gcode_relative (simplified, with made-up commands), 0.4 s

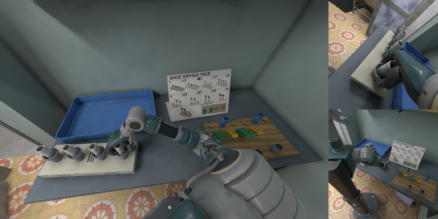R 417 -25 930, -6 3 -100, 48 88 0, 53, tips 15 13 124, 24 81 126, 6 81 125, -10 43 56, -22 42 51. Base. Head -37 48. Camera 116 -50 1476, 53 -40 -75, -60 -80 0

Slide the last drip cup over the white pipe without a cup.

G91 G1 X0.0 Y0.0 Z0.0 A0.0 B0.0 C0.0 S67.8
M100 (thumb) -0.7 -10.1 0.1
M100 (index) 0.9 9.6 0.1
M100 (middle) 0.4 11.2 0.3
M100 (ring) 0.1 -1.3 2.1
M100 (little) -0.7 -0.2 2.6
